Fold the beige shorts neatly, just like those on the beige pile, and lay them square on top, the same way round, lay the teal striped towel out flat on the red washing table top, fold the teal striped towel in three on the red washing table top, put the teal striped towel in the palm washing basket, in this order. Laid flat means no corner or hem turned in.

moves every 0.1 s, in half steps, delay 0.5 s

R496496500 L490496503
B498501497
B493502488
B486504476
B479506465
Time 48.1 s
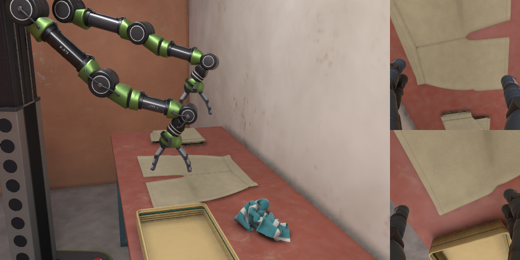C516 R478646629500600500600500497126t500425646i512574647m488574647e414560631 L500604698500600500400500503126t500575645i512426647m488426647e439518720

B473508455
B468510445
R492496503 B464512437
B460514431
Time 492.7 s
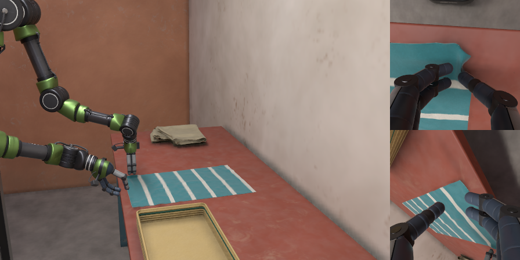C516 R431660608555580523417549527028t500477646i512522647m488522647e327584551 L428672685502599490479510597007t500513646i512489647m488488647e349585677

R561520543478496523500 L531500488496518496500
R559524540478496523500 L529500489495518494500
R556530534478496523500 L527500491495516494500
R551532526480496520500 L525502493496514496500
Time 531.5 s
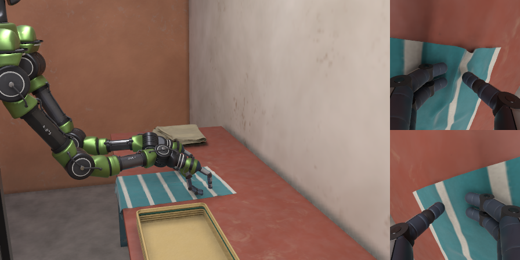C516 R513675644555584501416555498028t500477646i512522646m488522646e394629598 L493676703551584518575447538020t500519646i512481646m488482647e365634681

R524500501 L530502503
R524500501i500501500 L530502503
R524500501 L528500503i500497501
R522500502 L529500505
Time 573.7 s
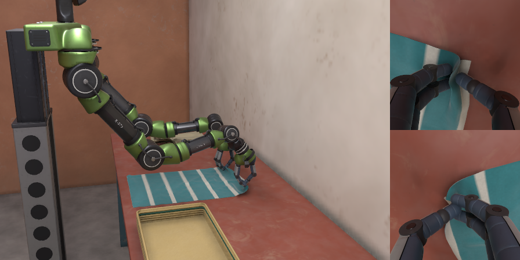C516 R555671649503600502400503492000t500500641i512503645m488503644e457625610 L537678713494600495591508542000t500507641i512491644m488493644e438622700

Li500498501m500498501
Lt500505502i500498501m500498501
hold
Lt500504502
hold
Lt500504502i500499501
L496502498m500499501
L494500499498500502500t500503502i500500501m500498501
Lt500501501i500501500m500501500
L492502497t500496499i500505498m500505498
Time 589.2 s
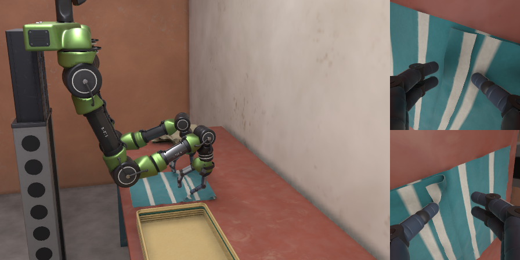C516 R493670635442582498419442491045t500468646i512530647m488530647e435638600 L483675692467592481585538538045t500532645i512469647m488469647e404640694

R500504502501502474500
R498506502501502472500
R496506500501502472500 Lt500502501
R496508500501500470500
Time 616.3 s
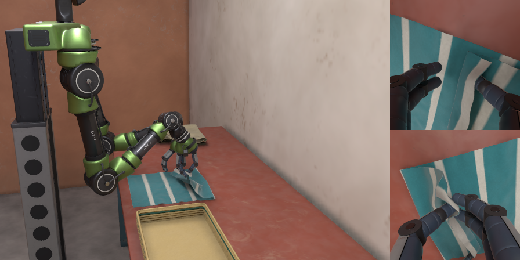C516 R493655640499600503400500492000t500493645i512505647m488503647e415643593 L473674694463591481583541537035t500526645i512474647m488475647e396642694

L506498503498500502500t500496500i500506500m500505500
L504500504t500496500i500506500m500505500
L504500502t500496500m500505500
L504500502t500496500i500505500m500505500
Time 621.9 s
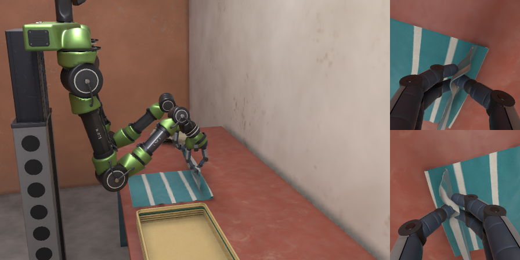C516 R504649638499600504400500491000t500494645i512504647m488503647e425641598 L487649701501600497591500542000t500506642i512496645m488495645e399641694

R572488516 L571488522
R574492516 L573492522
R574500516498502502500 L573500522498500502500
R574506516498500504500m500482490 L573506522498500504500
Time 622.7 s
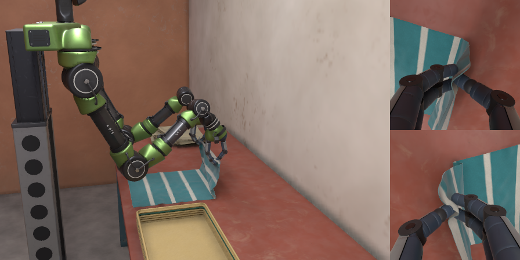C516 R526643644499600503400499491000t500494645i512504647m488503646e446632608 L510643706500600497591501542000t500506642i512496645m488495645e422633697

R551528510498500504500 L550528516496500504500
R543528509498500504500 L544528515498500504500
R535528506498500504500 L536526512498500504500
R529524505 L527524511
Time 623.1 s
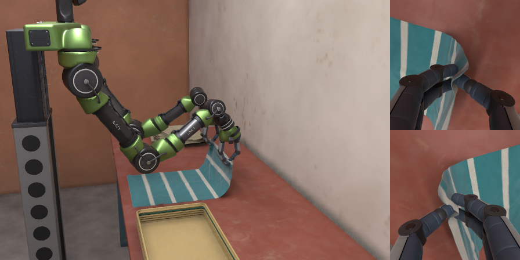C516 R539646648494600503401494491000t500494645i512504647m488503646e456626611 L523646710497600495591505541000t500506642i512496645m488495645e432627699

R518516502500502502500 L515516506498498502500
hold
hold
hold
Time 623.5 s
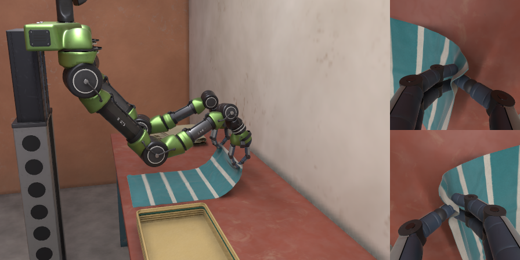C516 R548651650490599503401490491000t500494645i512504647m488503646e462621613 L532651712493600493591509541000t500506642i512496645m488495645e439621700

hold
R491492495500500496500 L490492501502500498500
R483484492499500494500 L482486498502500496500
R475478491499500494500 L473480495503500494500
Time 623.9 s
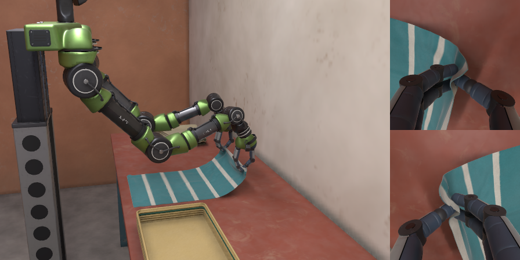C516 R552654651488599503401489492000t500494645i512504647m488503646e464619613 L535654713491599492590511541000t500506642i512496645m488495645e441619701

R469476489499500492500 L467476494503500494500
R464474488499500492500 L463474492503500492500
R460474488501500490500 L459472493505500491500
R456474487501500490500 L455476491505498491500
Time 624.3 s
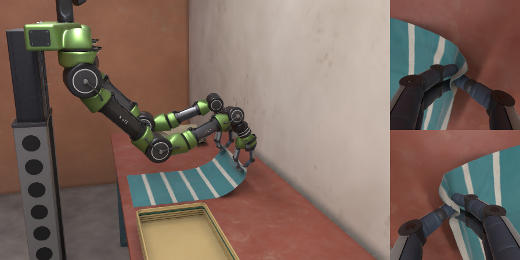C516 R551653651490599503401490492000t500494645i512504647m488503646e463620613 L535653713492599493591510541000t500506642i512496645m488495645e440621700

R450476486501502488500 L451476489505498489500
R446478484501502488500 L444478488505498489500
R440480483500502486500 L438480487507500489500
R435482481500500486500 L436482485507500487500
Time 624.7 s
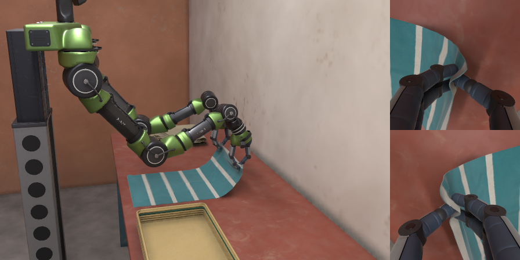C516 R546649649495600503401495491000t500494645i512504647m488503646e458625611 L530649712497600495591505541000t500506642i512496645m488495645e434625699

R433486479500500484500 L434486485507500487500
R431490480500500484500 L430490484506498485500
R429496480500502484500 L428496484506498485500
R427504480500502482500 L426504482508500483500
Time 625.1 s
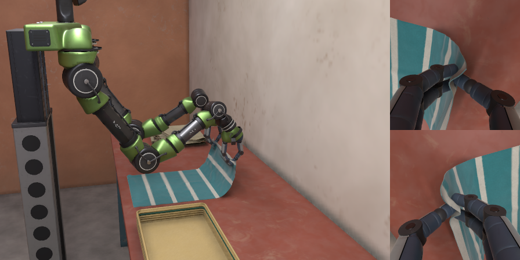C516 R538645647502600504400503492000t500494645i512504647m488503646e449631609 L521645709504600498591497542000t500506642i512496645m488495645e425631697

R427510478500502480500 L426510484508500483500
R427516478500500480500 L426516482508498483500
R427520478500500480500 L426520482508498483500
R429524480500502480500 L428524484510498483500
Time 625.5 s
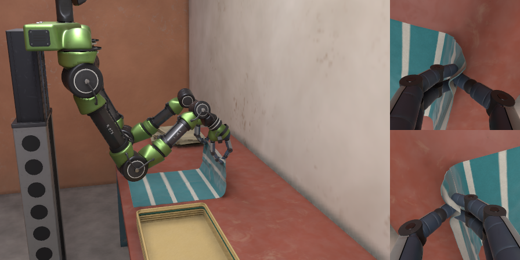C516 R526643644512599505401513492000t500494645i512504647m488503646e437637604 L510643706513599502590487542000t500506642i512496645m488495645e412637695

R431528480500502480500 L432528486510500483500
R435534481502502480500 L436536485510500483500
R439542481502500480500 L438542487508498481500
R444548482502500480500 L442546486508498481500
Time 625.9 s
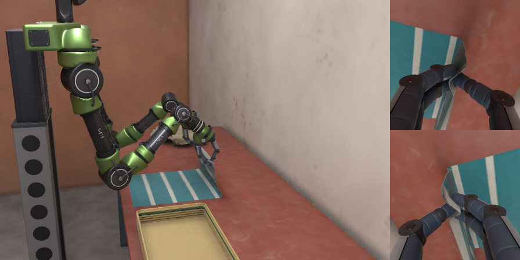C516 R514644641524597506403525493000t500494645i512504647m488503646e420642596 L497644703524597507588475541000t500506642i512496645m488495645e394642693

R448548484500500480500 L446550488508498483500
R454550485500500482500 L453550491508500485500
R458550487498500482500 L459552493508500485500
R465552490498502484500 L463552492508500485500
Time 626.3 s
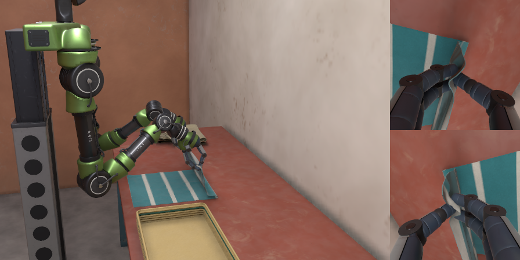C516 R504649639535594506407535494000t500494645i512504647m488503646e408644588 L487649701533594512585465540000t500506642i512496645m488495645e378644694

R469552489498502484500 L467552494509500487500
R473550491498500484500 L469550495509500487500
R475546491498500486500 L473548497507500489500
R477542491501500488500 L475544497505498491500
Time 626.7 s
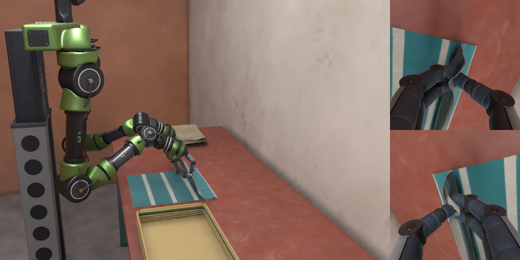C516 R494658636547588507412547494000t500494645i512504647m488503646e392641573 L478658698544588517580453538000t500505642i512496645m488495645e356641698

R479540490501502490500 L479540496505498491500
R483534492499500492500 L482534498
R485528494499500494500 L484530498503500494500
R491518495 L488520501
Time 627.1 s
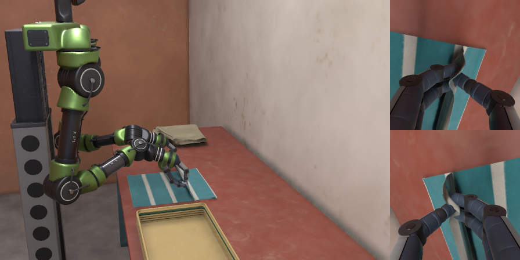C516 R489666635554584506416554494000t500494645i512504647m488503646e388640566 L473666697551584521576445536000t500505642i512496645m488495645e349639702

hold
hold
Lt500485492
hold
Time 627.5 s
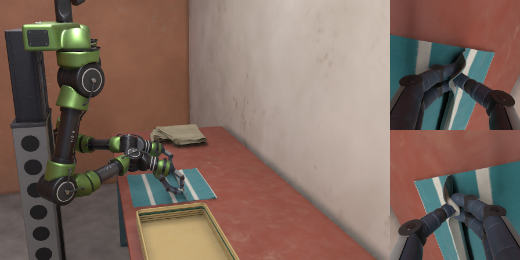C516 R486673634560580507420560494000t500494645i512504647m488503646e386638561 L470673696555580524572440534000t500505642i512495645m488495645e345637706

R498500496 L496500502i500514494
R496502496498502504500t500516491i500486493m500488494 L492502499499498506500t500490495i500509496m500509496
R492502499497502512500t500506497i500496497m500498498 L487502495495498513500t500501501i500498500m500499500
R490502499496500521500t500492500i500509499m500510500 L485504496492500521500t500509503i500491501m500492502
R492500497497500528500t500496500i500505499m500506500 L488502497489500525500t500510504i500490502m500491502
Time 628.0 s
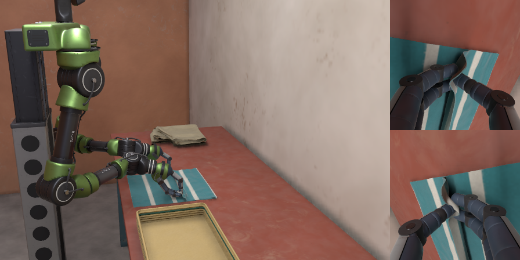C516 R485675634561579507421561494000t500494645i512504647m488503646e386637560 L469675695557579524571438534000t500505642i512496645m488495645e344636707

R492500497498500534500t500487501i500513499m500514500 L490500497485500530500t500513502i500488501m500489501
R490500499498500536500t500494501i500506500m500506501 L489500495484500534500t500506501i500494501m500494501
R488500499496498539500t500490500i500510500m500510500 L489500495484500536500t500506500i500494500m500493500
R488498497496498539500t500496500i500504500m500504500 L487500495484502536500m500496500
R487498495496498539500t500494500i500507500m500507500 L487498495484502536500t500505500i500495500m500495500
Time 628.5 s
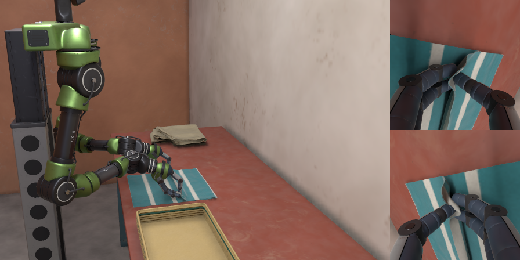C516 R483676634554584505416554494000t500492644i512507646m488506646e386638561 L467676695550584522576446536001t500509644i512491646m488491646e345637706

R487498495498500538500 L486498498484502536500
R487498495498500538500t500495500i500505500m500505500 L486498500484500536500t500504500i500496500m500496500
R489498491497500541500 L488498499484500536500i500497500
R491496489496498539500m500502500 L490496501484500534500
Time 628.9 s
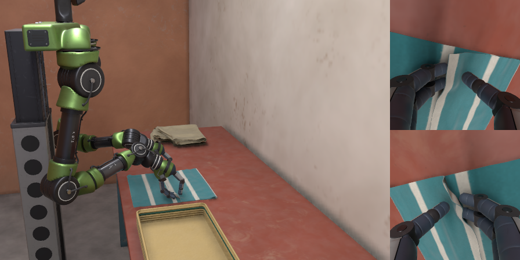C516 R481676633533594504406534493017t500482645i512517646m488516646e388640568 L465676694531594513585466540020t500519646i512482647m488482647e350639701

R494496487498498534500 L490496503485502532500
R496496484497500528500 L489496507489502525500
R496498482498500522500 L489498507490500519500
R498498482498500516500 L489498507494500515500
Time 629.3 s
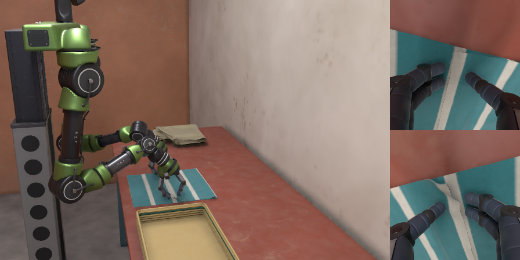C516 R479676632513599503401513492027t500477645i512522646m488522646e391642574 L462676694513599504590487542028t500523646i512478647m488478647e356641697

R498498482499500512500 L493498507495500513500
R498498484 L493498507
R499498488 L495498507
R499498492
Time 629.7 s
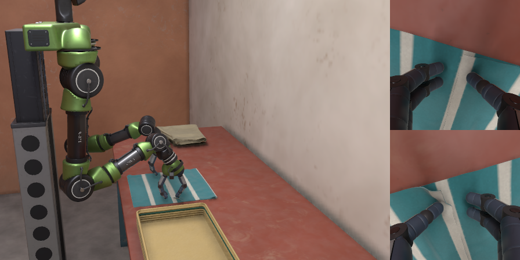C516 R477676630489599501401489492031t500475645i512523646m488523646e398643581 L460676694491599494591510541031t500525646i512476647m488476647e366643694

hold
R498500498 L498500500
hold
hold
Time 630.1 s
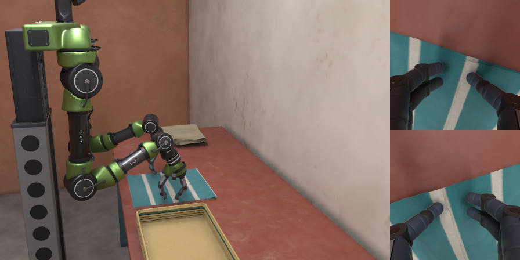C516 R477676627482598501402482492031t500475645i512523646m488523646e399643583 L458676695485598491590517541031t500525646i512476647m488476647e368643694

hold
R496492498500500496500 L496492498500500498500
R492484499499500494500 L492484497501500494500
R490476497501500490500 L490476497503500492500
R488472497501500488500 L488472497505500489500
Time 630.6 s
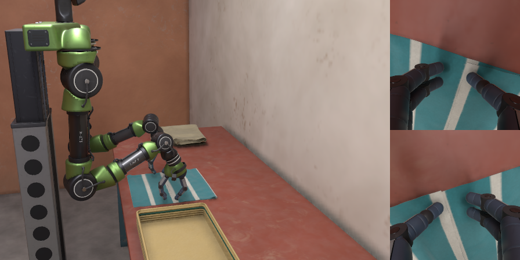C516 R477676626482598501402482492031t500475645i512523646m488523646e399643583 L458676696485598492590517541031t500525646i512476647m488476647e368643694

R488470497501500488500 L487470495507500487500
R488470497501500488500 L487470495507500487500
R490474497501500488500 L490474497505500489500
R492478497501500490500 L492478497503500492500
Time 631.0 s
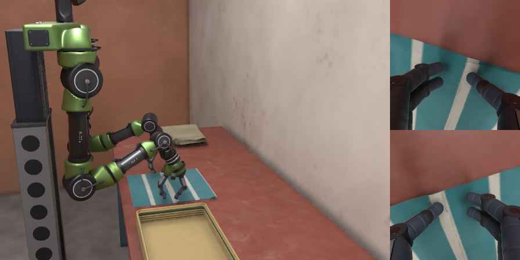C516 R477674626485599500402485492031t500475645i512523646m488523646e398643582 L458674696487599492590515541031t500525646i512476647m488476647e367643694

R494486499
L496494498
hold
hold
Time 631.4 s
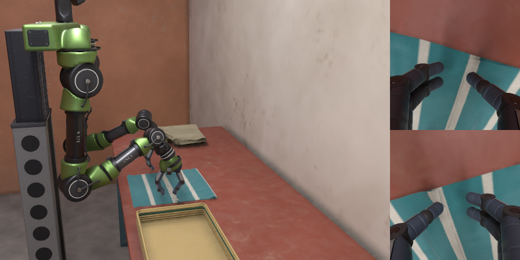C516 R475669626492600501401492492031t500475645i512523646m488523646e395643579 L456669695494600496591507541031t500525646i512476647m488476647e363642694

B499500500
B492500500
B480500500
B466500499
L490494497502500498500 B454500499
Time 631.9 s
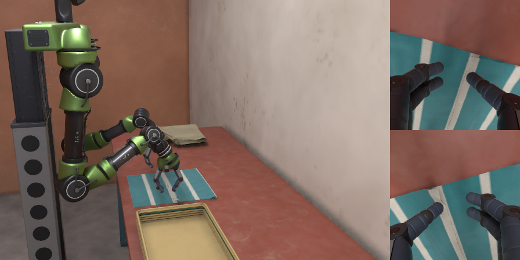C516 R474667625496600501400496492031t500475645i512523646m488523646e393642578 L455667695497600497591504541031t500525646i512476647m488476647e361642695

B445499499
B441499499
B441500499
L504502502 B446500499
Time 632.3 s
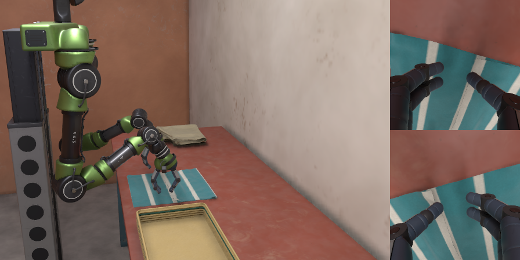C516 R467667623495600501400495492031t500475645i512523646m488523646e385642576 L448667693496600496591505541031t500525646i512476647m488476647e353642693

B454500499
B465500499
B478500499
R504502502500500500500
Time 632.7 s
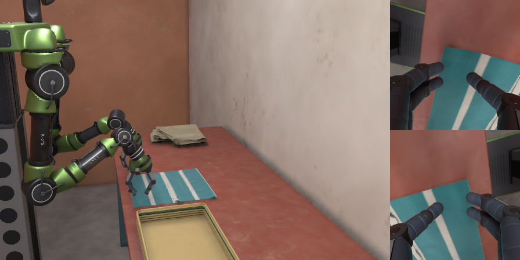C516 R441666616496600501400496492031t500475645i512523646m488523646e360642569 L422666686497600497591504541031t500525646i512476647m488476647e329642686

hold
hold
hold
hold
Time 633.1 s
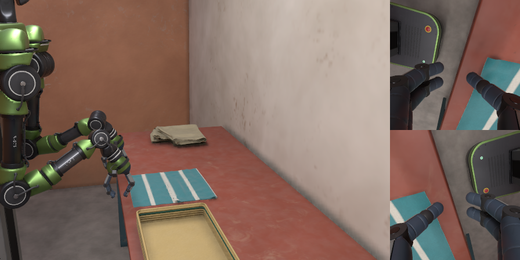C516 R426666612496600501400496492031t500475645i512523646m488523646e347642566 L407666682498600497591503541031t500525646i512476647m488476647e315642683

hold
hold
hold
R500500500500500498500t500499500i500501500m500502500 L502500500500500498500
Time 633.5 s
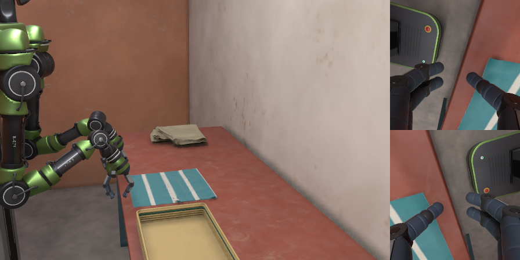C516 R427667612496600501400496492031t500475645i512523646m488523646e345642565 L408667682497600497591504541031t500525646i512476647m488476647e313642682

R500504502501500490500t500497500i500503500m500503500 L502502498503498492500t500503500i500497500m500497500
R502508504502498482500t500496500i500505500m500505500 L504506498506498483500t500504500i500496500m500496500
R503510506502498478500t500496500 L506510497509498477500t500505500i500495500m500495500
R505510507501500476500t500496500i500504500m500504500 L508512497509498477500
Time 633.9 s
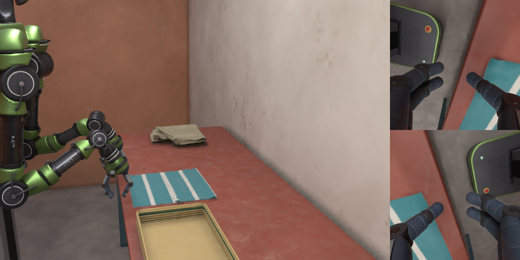C516 R426667612496600501400496492031t500475645i512523646m488523646e345642565 L407667682497600497591504541031t500525646i512476647m488476647e313642682

R505512509502500478500t500496500i500504500m500504500 L510512497510500481500t500504500i500496500m500496500
R507514509502500482500t500496500i500504500m500504500 L510514499508500483500t500503500i500497500m500496500
R507516509502500486500t500496500i500505500m500505500 L510514499507500487500t500505500i500495500m500495500
R509516507503500488500t500496500 L510514499505500487500t500503500
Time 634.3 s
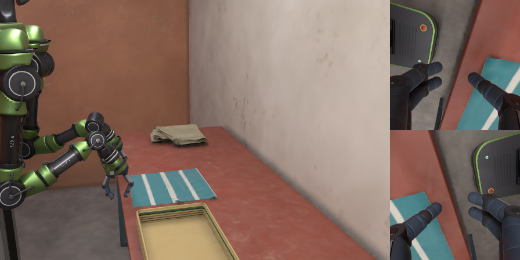C516 R427668612503600502400503492037t500472645i512526646m488527646e343642563 L409668681503600500591497541037t500528646i512474647m488474647e311642683

R509516507501500490500t500495500i500505500m500505500 L512514499503500490500t500505500i500495500m500495500
R509514507501500492500 L510516499503500492500
R509514509501500494500t500496500i500505500m500505500 L512516499t500505500i500495500m500495500
R509516509501500494500t500496500m500504500 L512516499502500496500
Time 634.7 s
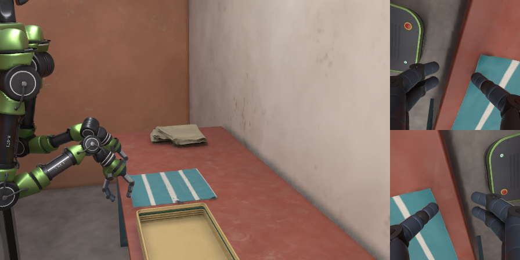C516 R429670614516599503402517492047t500467645i512531646m488532646e339640557 L411670681516599506590483541046t500532646i512469647m488469647e304640686

R509516509t500496500i500505500m500505500 L512516499502500496500t500505500i500495500m500495500
R509516509t500496500 L512516499
R509516509500500498500t500496500i500505500m500504500 L512516499t500505500i500495500m500495500
R509516509t500496500m500504500 L512516501
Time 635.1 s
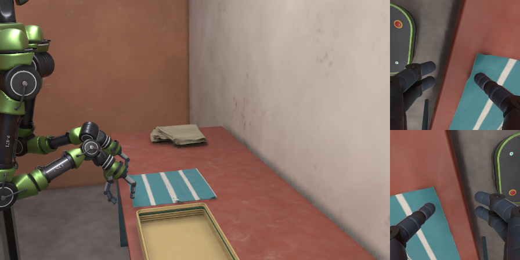C516 R430673615521598503403522492056t500463645i512536646m488536646e338640556 L413673681521598508589478541054t500536646i512465647m488465647e303639687

R509516507t500496500i500505500m500504500 L512516501t500505500i500495500m500495500
R509516507t500497500 L512516499
R507516505m500502500 L508516499
R502514502 L502514500t500501500
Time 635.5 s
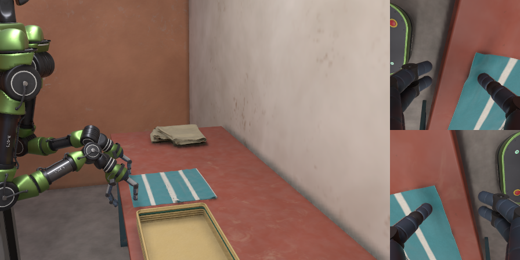C516 R432676618524597504403524492066t500458645i512541646m488541646e339640557 L416676681523597508588476541065t500542646i512460647m488460647e304640687

R500510500 L498512500
R498508500 L498508500
R498506500
R498504500500500502500
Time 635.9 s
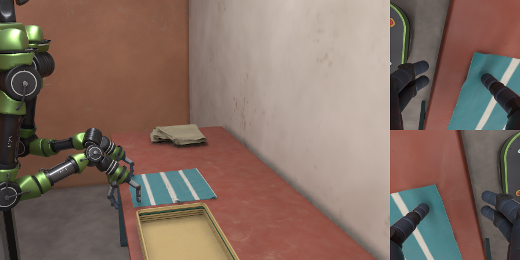C516 R434679619524597503403524492073t500455645i512545646m488544646e340641558 L418679681523597508588476541073t500546646i512456647m488455647e306640686

hold
R500502500
hold
hold
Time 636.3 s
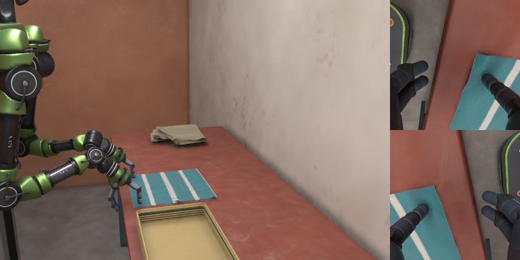C516 R434681619524597504403524492074t500454645i512545646m488545646e340641558 L418681681523597508588476541074t500546646i512455647m488455647e306640686

R498502498500500500500t500503500i500498500m500498500 L496502500t500498500i500501500m500501500
R496502496500500498500t500507500i500494500m500494500 L494502499502500498500t500492500i500506500m500506500
R492502497500500496500t500503500i500498500m500498500 L492502499t500495500i500504500m500505500
R492502497500500496500t500511500i500493500m500493500 L492500499502500496500t500495500i500505500m500505500
R490502497500500496500t500503500i500497500m500497500 L492500499502500496500t500498500i500501500m500501500
R492502497502500496500t500505500i500496500m500496500 L492500497502500496500t500492499i500505499m500505499
